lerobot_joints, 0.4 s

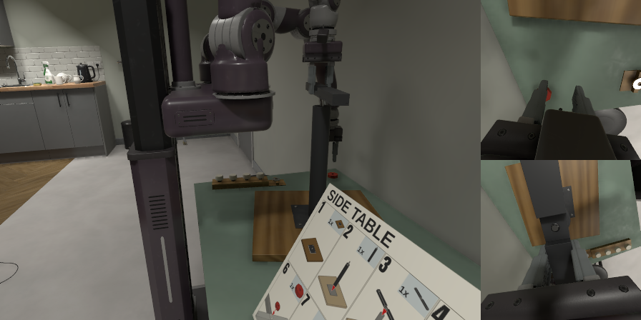R joints -34 1 24 115 0 40 -42, 310 -23 396, -1 -1 -100, -97 26 1, 34. L joints 2 56 29 79 1 15 -114, 462 199 111, 1 0 -100, -93 37 -1, 42. Torso joints 717. Base. Camera -65 -804 478, 17 93 -32, 98 -19 -4
{"right_j1.pos": -33.6, "right_j2.pos": 1.3, "right_j3.pos": 24.4, "right_j4.pos": 115.0, "right_j5.pos": 0.1, "right_j6.pos": 40.1, "right_j7.pos": -41.6, "right_grip.pos": 36, "left_j1.pos": 1.5, "left_j2.pos": 56.3, "left_j3.pos": 29.0, "left_j4.pos": 79.3, "left_j5.pos": 1.0, "left_j6.pos": 15.0, "left_j7.pos": -114.4, "left_grip.pos": 44, "t1.pos": 716.8, "forward.pos": 0.0, "left.pos": 0.0, "turn_left.pos": 0.0}

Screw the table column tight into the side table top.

{"right_j1.pos": -33.8, "right_j2.pos": 1.7, "right_j3.pos": 25.0, "right_j4.pos": 115.2, "right_j5.pos": -0.2, "right_j6.pos": 38.9, "right_j7.pos": -41.2, "right_grip.pos": 26, "left_j1.pos": 1.5, "left_j2.pos": 56.3, "left_j3.pos": 29.0, "left_j4.pos": 79.3, "left_j5.pos": 1.1, "left_j6.pos": 15.0, "left_j7.pos": -114.4, "left_grip.pos": 44, "t1.pos": 716.9, "forward.pos": -0.1, "left.pos": 0.0, "turn_left.pos": 0.0}
